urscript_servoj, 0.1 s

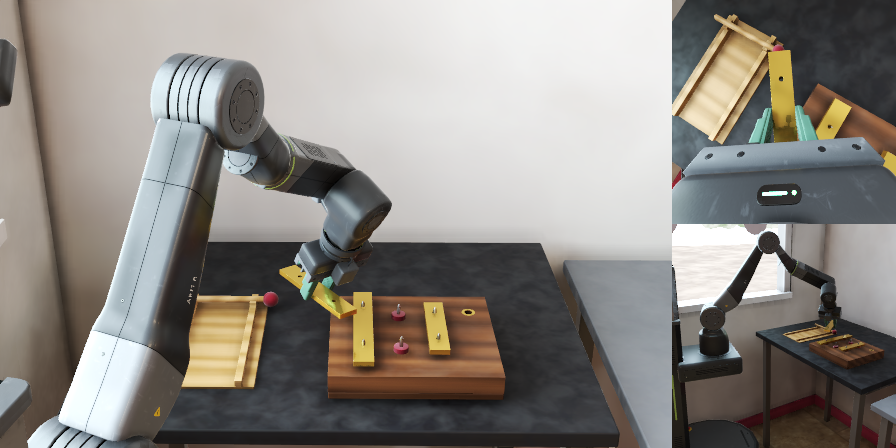R joints 13 44 71 35 54 -79, 664 -92 911, 35 39 -85, 74 -67 0, 31. Torso joints 408. Camera -633 -439 1644, 88 21 -42, 23 -97 -1
servoj([0.2296, 0.7642, 1.2447, 0.6032, 0.9377, -1.3791])
rq_move(182)
set_torso([0.408])

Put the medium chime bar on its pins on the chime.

servoj([0.2779, 0.7434, 1.2796, 0.5641, 0.8349, -1.2002])
rq_move(205)
